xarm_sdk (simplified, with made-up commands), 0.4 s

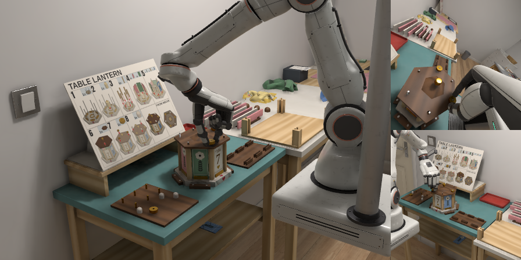R 478 45 168, 0 0 -100, -34 -94 0, 8, tips 21 45 177, 22 85 178, 10 63 99, -14 58 89, -31 58 79. Base. Camera -337 1160 720, 58 -73 -35, -79 -61 -3
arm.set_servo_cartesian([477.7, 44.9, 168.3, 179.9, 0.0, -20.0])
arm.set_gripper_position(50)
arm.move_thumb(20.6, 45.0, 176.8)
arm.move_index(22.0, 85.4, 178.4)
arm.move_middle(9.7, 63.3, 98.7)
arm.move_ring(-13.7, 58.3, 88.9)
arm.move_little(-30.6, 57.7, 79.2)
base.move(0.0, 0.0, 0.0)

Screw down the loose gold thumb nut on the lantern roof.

arm.set_servo_cartesian([478.1, 44.6, 168.4, 180.0, 0.0, -20.0])
arm.set_gripper_position(76)
arm.move_thumb(10.2, 43.1, 176.7)
arm.move_index(32.4, 87.1, 178.2)
arm.move_middle(9.7, 63.2, 98.3)
arm.move_ring(-13.7, 58.3, 89.1)
arm.move_little(-30.0, 57.8, 78.7)
